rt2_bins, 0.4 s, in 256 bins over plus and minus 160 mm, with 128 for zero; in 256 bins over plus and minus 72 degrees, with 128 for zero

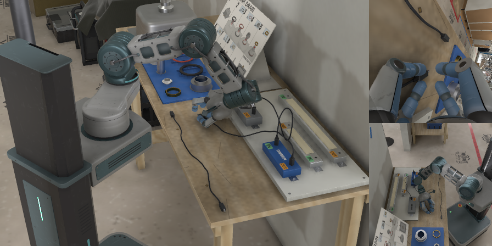R 452 -59 28, 10 79 -60, 75 33 57, 31, tips 0 -24 157, 26 0 158, 0 26 157, -24 0 157. Base. Camera -936 -1148 1092, 65 55 -53, 63 -77 -2

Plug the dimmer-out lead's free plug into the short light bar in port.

0 128 126 126 128 128 128 255 128 155 111 90 128 101 128 91 101 165 128 101 128 128 128
